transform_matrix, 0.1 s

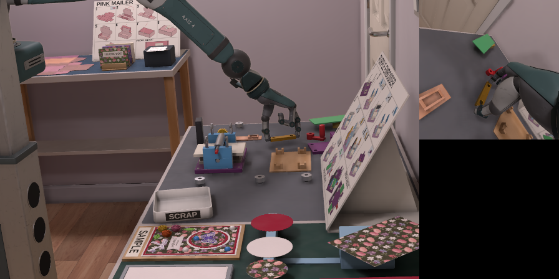R 273 -689 26, -6 -3 -100, 37 -93 1, 45, tips 15 6 124, 15 87 126, 6 44 63. Base. Camera -1523 -910 591, 93 22 -30, 21 -98 -8
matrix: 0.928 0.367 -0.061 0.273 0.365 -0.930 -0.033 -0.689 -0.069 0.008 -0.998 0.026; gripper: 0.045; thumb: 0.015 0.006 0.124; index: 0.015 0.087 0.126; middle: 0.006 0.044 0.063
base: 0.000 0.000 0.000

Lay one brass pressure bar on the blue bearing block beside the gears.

matrix: 0.928 0.366 -0.061 0.273 0.365 -0.930 -0.034 -0.689 -0.069 0.009 -0.998 0.052; gripper: 0.030; thumb: 0.015 0.015 0.124; index: 0.015 0.080 0.126; middle: 0.006 0.045 0.063
